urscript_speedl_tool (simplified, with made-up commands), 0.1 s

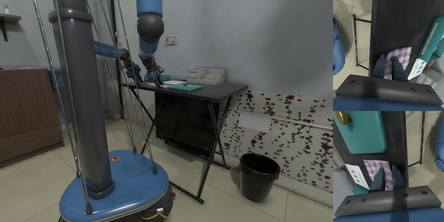R -41 159 1039, 35 83 43, -53 55 -64, 22. L -196 159 1165, 34 84 43, 53 -55 65, 22. Base. Camera 922, 0 31 95, 100 0 0

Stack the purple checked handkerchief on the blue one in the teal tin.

right: speedl(in_tool([0.004, -0.011, -0.126, -0.83, 0.01, 0.00]), a=5)
right: rq_move(195)
left: speedl(in_tool([0.001, 0.012, -0.120, 0.87, 0.01, 0.01]), a=5)
left: rq_move(195)
set_base([0.000, 0.000, 0.00])
